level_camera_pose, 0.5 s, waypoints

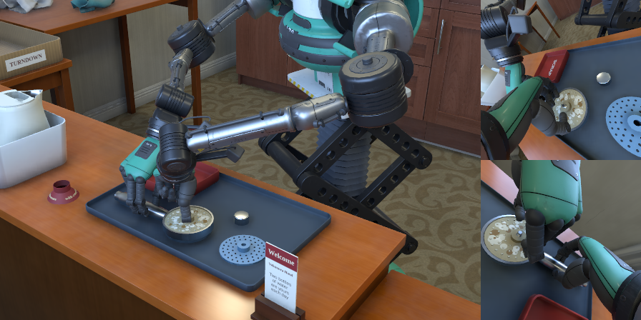R -192 655 1034, -2 100 -1, -59 -2 -81, 19, tips 16 31 123, 25 65 124, 11 65 124, -10 42 56, -22 42 51. L -110 630 971, -1 100 0, 13 0 -99, 21, tips 16 -22 106, 17 -73 108, 6 -43 74, -10 -40 66, -22 -39 60. Base. Camera 680, 0 47 88, 100 1 0
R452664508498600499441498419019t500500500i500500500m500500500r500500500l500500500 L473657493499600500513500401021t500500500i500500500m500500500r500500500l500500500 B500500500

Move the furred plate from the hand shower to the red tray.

R452667509498600500441499420004t505544476i496478492m494477489 L472664492500600500513500401021t500500499m501500500
